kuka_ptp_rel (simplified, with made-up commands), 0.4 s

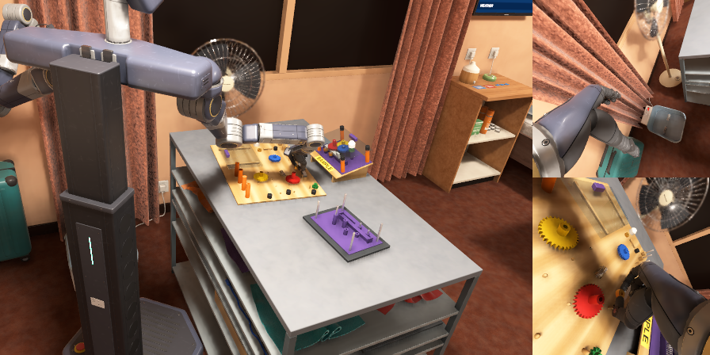R joints 8 51 68 63 -6 -89 -117, 536 -444 44, 19 -18 -97, 68 73 0, 5, tips 18 32 106, 18 60 109, 6 44 66, -10 41 59, -21 40 54. L joints 93 67 -43 99 75 -100 -10, 368 496 324, 0 0 -100, -100 0 0, 96, tips 15 12 123, 21 -106 124, 4 -106 125, -13 -107 122, -28 -104 102. Torso joints 660. Base. Camera -1013 -669 924, 84 19 -52, 28 -96 10

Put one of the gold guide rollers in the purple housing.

R: PTP_REL {A1 7.87, A2 0.92, A3 1.31, A4 5.38, A5 -1.49, A6 -5.87, A7 -2.49}
R: GRIP(1.6)
L: PTP_REL {A1 -0.05, A2 -0.05, A3 -0.08, A4 -0.12, A5 -0.09, A6 0.09, A7 -0.09}
